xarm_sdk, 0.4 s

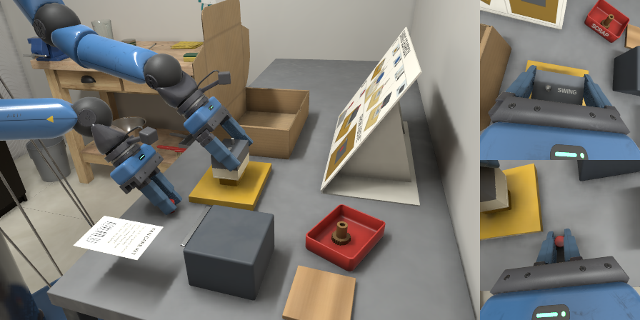R 398 -312 22, 51 -32 -80, -53 -85 0, 19. L 557 -275 86, 56 -38 -74, -56 -83 0, 87. Base. Camera 376 -938 447, 23 84 -48, 95 -29 -6
right.set_servo_cartesian([398.3, -312.1, 21.8, -180.0, -36.8, -32.3])
right.set_gripper_position(172)
left.set_servo_cartesian([557.2, -275.2, 86.2, -180.0, -42.1, -34.2])
left.set_gripper_position(789)
base.move(0.0, 0.0, 0.0)

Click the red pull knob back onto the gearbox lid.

right.set_servo_cartesian([398.0, -312.0, 22.1, -179.9, -36.9, -32.3])
right.set_gripper_position(2)
left.set_servo_cartesian([556.7, -274.7, 87.4, -180.0, -42.1, -34.2])
left.set_gripper_position(850)
base.move(-0.1, -0.2, 0.0)
